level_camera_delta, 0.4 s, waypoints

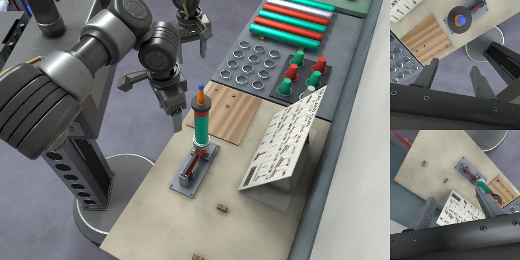R -76 596 469, 0 100 0, -45 0 89, 75. L -26 637 728, 0 100 0, -95 0 -30, 60. Base. Camera 1109, -2 82 58, 100 2 0

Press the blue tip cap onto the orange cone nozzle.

done
